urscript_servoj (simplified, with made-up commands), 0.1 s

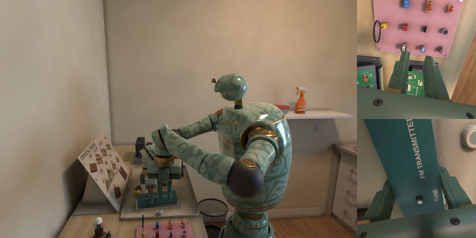R joints 82 -2 -81 69 106 -111 -79, 511 59 40, 0 1 -100, -7 100 1, 58. L joints 99 62 -78 115 136 -124 -1, 453 294 185, 0 0 -100, -99 12 0, 20. Torso joints 266. Base. Camera 473 1008 605, -9 -98 -20, -100 9 0
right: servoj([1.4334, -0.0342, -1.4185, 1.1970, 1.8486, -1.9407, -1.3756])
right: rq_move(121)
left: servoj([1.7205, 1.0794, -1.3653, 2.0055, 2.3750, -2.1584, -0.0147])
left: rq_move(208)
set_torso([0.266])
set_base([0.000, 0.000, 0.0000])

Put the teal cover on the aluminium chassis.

right: servoj([1.4269, -0.0420, -1.4228, 1.1801, 1.8395, -1.9369, -1.3876])
right: rq_move(133)
left: servoj([1.7228, 1.0780, -1.3656, 2.0038, 2.3774, -2.1605, -0.0137])
